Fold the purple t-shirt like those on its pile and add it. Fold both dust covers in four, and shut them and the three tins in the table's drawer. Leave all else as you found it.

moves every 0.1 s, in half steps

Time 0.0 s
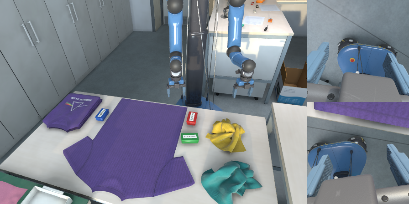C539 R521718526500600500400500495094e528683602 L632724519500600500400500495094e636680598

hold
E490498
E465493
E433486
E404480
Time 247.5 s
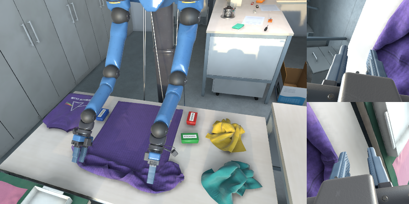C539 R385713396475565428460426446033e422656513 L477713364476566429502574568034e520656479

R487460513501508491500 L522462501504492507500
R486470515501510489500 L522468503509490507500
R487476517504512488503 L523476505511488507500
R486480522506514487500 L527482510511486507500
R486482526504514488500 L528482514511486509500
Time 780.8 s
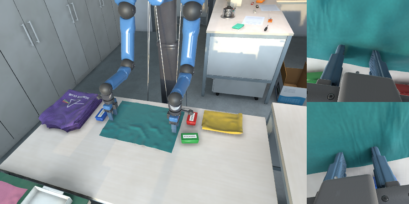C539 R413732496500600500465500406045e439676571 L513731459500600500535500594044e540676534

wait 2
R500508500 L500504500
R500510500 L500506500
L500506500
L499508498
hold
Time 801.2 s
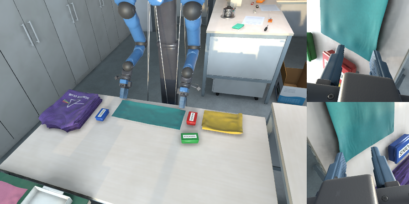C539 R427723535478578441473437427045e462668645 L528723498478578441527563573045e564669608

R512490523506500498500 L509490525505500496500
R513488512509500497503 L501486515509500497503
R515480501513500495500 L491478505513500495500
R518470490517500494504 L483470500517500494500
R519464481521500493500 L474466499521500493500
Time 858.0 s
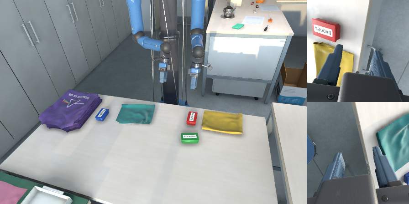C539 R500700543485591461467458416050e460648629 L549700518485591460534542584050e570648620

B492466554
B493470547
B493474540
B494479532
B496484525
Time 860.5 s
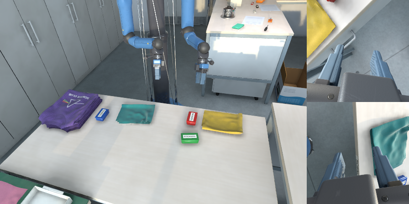C539 R491693545493591458485458411050e441648627 L562699529486588456464537585047e554648634

R478488496 L513498493501474516500
R478486496 L514500495501474516500
R476486496500502500500 L515498493503474516500
R476486494 L515498493503474516500
R476486494 L513498493500472518500
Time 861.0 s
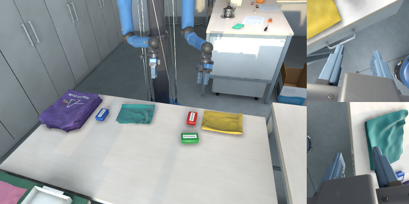C539 R485690543493591459484458411050e440647630 L566699527484587453438528573047e554648632

R476486496 L513498491500470518500
R474484496 L515498491502470518497
R474484496 L515500491502472518500
R474484494 L515500491500472518500
R474486494 L515498493500470520500
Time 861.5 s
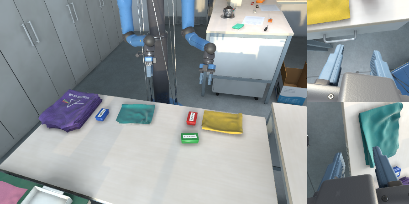C539 R478686542493591459484458411050e440647632 L569699525482584449418515555047e555648630

R474486496 L513498493502468520500
R474484496502500500500 L515498491502468520500
R474484494 L513500491500470520500
R472484494 L513500493502472522500
R472484496 L513498491502474524500
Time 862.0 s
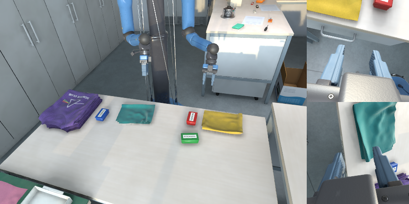C539 R470681540493591460484459410050e441647634 L574699522480581445404493526044e555648629

R474484496 L513498491502474524497
R474484494 L511500493502474526500
R474484494 L511500493502476526500
R474484494 L511500491504476526500
R474486496 L511502491504476526500
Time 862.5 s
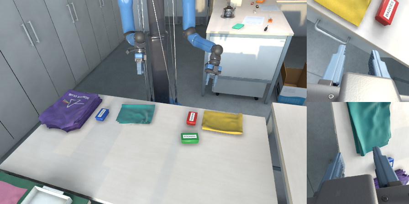C539 R463677539493591459484459410050e442647635 L577699520474576441405468501041e557648626

R474486494500502500500 L511502491502476524500
R474486494 L513502493502474524500
R474484496 L511502493502476524500
R476484496 L511502493502476524500
R476486496 L511502493502476524497
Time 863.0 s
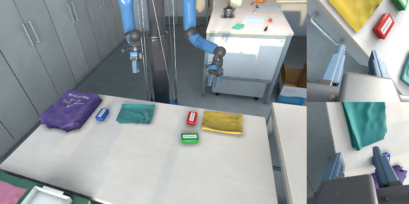C539 R456673537493591460483459410050e444647634 L580700518471571436418447479041e558648625

R476486496 L509502493502478522500
R476486496 L509502493502478522500
R476486494 L511502493502478522500
R478486494 L511502493502478522500
R480488496 L509504493502480520500
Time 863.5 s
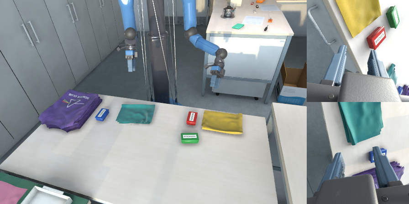C539 R450669536493591460483459410050e446647633 L583700516470566431438432462038e559648623

R480488496 L509504493502480520500
R480488496 L509502495500480520500
R480488496 L507502495500482518500
R480490496 L507504495503482516500
R482490496 L507504495503484516500
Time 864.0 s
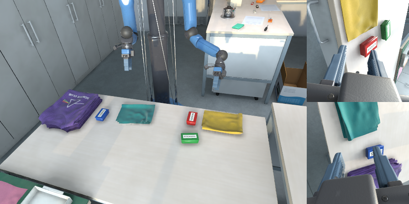C539 R444666535493591460483459410050e447647631 L585702514471562427459423452038e560647623

R484490497 L506502497501484516500
R486490497 L507502495501484516497
R486492497 L506504497501486514500
R486492497 L504502496501488512500
R488492499 L504502496501490512500
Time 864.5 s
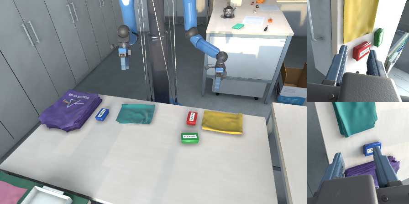C539 R440664534493591460483459410050e447648628 L586702513473558423477419447035e560647623

R490494499 L504500496501490510500
R494496499
L500500500
L500500500500500500500
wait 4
R502498498 L502500500
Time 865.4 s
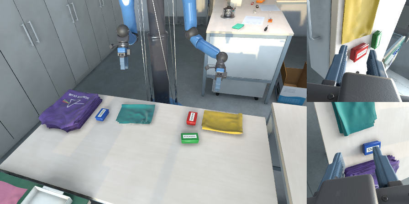C539 R439663534493591460483459410050e447648628 L587702512474558423481418445035e560647622

hold
hold
hold
R500502502 L500502500
R500512502e500512498 L500510500e500512500
R500524500e500526496 L500522500e500526502
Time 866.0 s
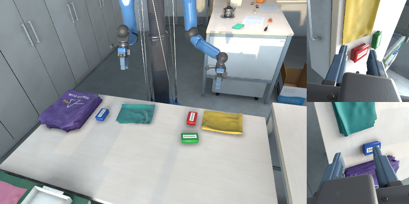C539 R439664534493591460483459410050e447649628 L587704512474558423481418445035e560648622

R500534500e500536496 L500534500e500536502
R500542500e500540498 L500542500e500540500
R500550500e500542502 L500552500e502542498
R500550500e500542502 L500550500e502542498
R500546500e500542500 L500544500e500542500
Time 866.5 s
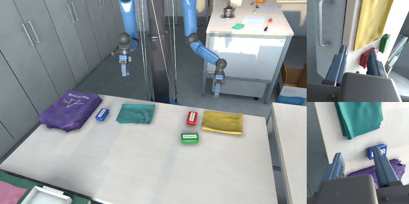C539 R439677534493591460483459410050e447660628 L587716512474558423482418445035e560659622

R500542502e500542498 L500542502e500542500
R500540502e500542498 L500540502e500542500
R500540500e500542498 L500540500e500542500
R500540500e500542496 L500540500e500542500
R500542500e500542498 L500542500e500542500
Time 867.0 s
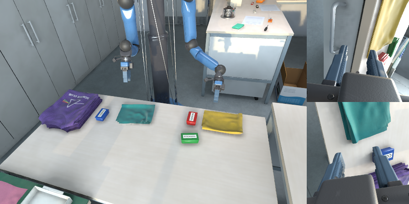C539 R439687534493591460483459410050e447672628 L587727512474558423481418445035e560671622

R500542500e500542498 L500542500e500542500
R500542500e500542498 L500540500e500542500
R500542500e500542498 L500542500e500542500
R500542500e500542498 L500544500e500542500
R500540502e500542498 L500540500e500542500
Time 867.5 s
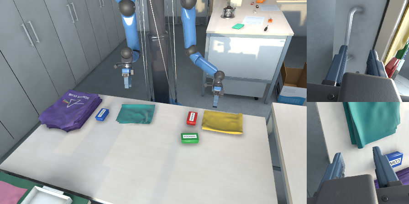C539 R439700534493591460483459410050e447684628 L587739512474558423481418445035e561683622

R500534502e501542494 L500532500e498542502
R500522500e499536490 L500522502e498536504
R500510500e499518492 L500510500e498518502
hold
hold
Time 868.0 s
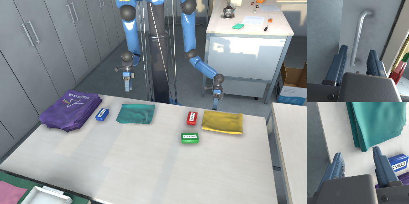C539 R439706534493591460483459410050e447691627 L587745512474558423481418445035e560691622

L500502502
hold
hold
L498502496
L497506492
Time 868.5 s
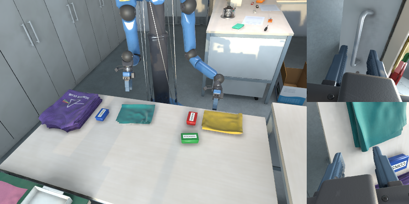C539 R439706534493591460483459410050e447691628 L587746512474558423481418445035e560690622

L497510490
L495512488500500500497
L493512485
L493512483
L495514484
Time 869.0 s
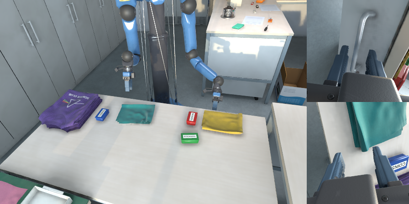C539 R439706534493591460483459410050e447691628 L586749508474558423482418445032e562690619

L494516481500500500497
L494516481
L493514483
L495512486
L495512486
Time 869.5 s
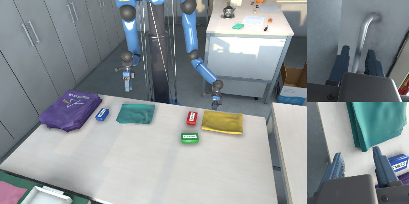C539 R439706534493591460483459410050e447691628 L584753503474558423482418445029e564689614

L495510486
L495510490500500500497
L499506494
hold
hold
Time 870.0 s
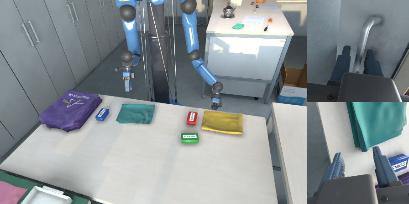C539 R439706534493591460483459410050e447691628 L583755501474558423481418445026e565688611

L500500500500500500474
hold
hold
L500502502
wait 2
L500502504
L501502506
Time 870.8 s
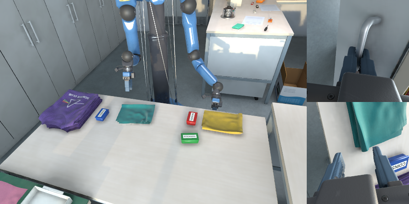C539 R439706534493591460483459410050e447691628 L583755501474557422482418446010e565688611

L503502512
L504502518
L506502525
L509502533
L511502537
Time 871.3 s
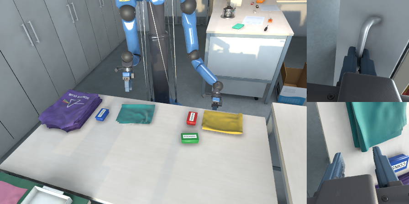C539 R439706533493591460483459410050e447691627 L584755504474557422482418446010e564689613

L513502539
L513502539
L512502541
L514502543
L514502545
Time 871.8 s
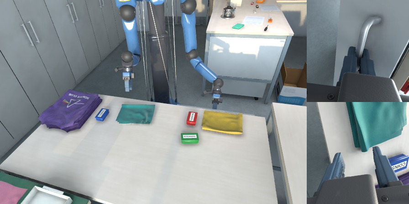C539 R439706534493591460483459410050e447691628 L587755514473557422482418446010e562690620

L514502545
L514502545
L514502543
L514502543
L514502543
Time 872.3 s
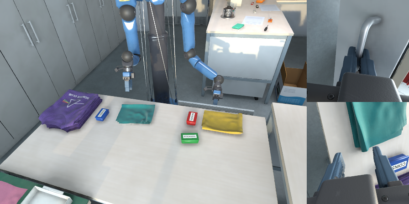C539 R439706534493591460483459410050e447691628 L591755524473557422482418446010e559691626

L514502545
L514500543
L514500543
L514500543
L514500543
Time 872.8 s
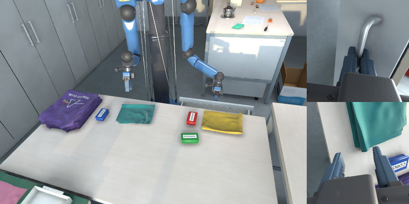C539 R439706534493591460483459410050e447691628 L594755535473557423482418446010e555691630

L514500541
L513500535
L510500527
L508500521
L505500514
